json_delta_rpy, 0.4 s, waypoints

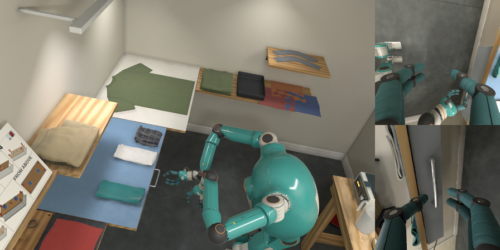R 636 -113 751, 91 1 -42, -42 0 -91, 36, tips 0 -27 145, 12 26 147, -12 26 147. L 446 143 903, 21 0 -98, 98 -1 21, 50, tips 0 34 145, 12 -33 147, -12 -33 147. Base. Camera 514 1233 2351, 3 -77 -64, -98 -15 13

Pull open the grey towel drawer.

{"right": {"position": {"x": 23.2, "y": -6.2, "z": -15.9}, "rotation": {"roll": 0.4, "pitch": -12.4, "yaw": 0.3}, "grip": 0.24, "thumb": {"thumb_x": 0.0, "thumb_y": 2.0, "thumb_z": 0.6}, "index": {"index_x": 0.0, "index_y": -2.7, "index_z": -0.5}, "middle": {"middle_x": 0.0, "middle_y": -1.1, "middle_z": -0.4}}, "left": {"position": {"x": -0.2, "y": -0.1, "z": 0.1}, "grip": 0.40, "thumb": {"thumb_x": 0.0, "thumb_y": -0.2, "thumb_z": 0.1}, "middle": {"middle_x": 0.0, "middle_y": 0.2, "middle_z": 0.0}}, "base": {"forward": 0.2, "left": 0.1, "turn_left": 0.0}}
